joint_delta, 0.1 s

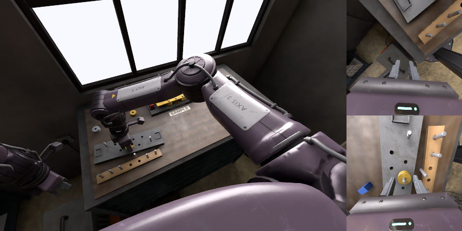R joints 90 -7 -114 69 -67 9 68, 473 81 64, 0 0 -100, -98 -17 0, 49. L joints 112 73 -130 123 -71 -5 -85, 363 319 107, 0 0 -100, -66 -75 0, 23. Torso joints 838. Base. Camera 127 -21 662, 58 -20 -79, -32 -95 0

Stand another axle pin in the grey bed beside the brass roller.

R527528521542479505508483 L495481504503503499510500 B500500500
